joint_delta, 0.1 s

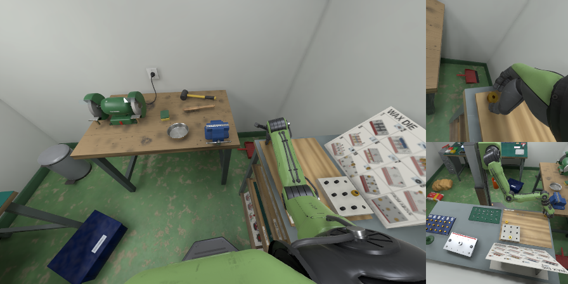R joints 26 25 81 -79 38, 593 -402 40, 0 0 -100, 72 -69 0, 37, tips 15 21 124, 24 73 126, 7 73 125, -10 40 66. Torso joints 748. Base. Camera 126 -12 648, 63 -10 -77, -15 -99 0

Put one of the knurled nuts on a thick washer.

R494497487523495499t500500500i500500500m500500500r500500500
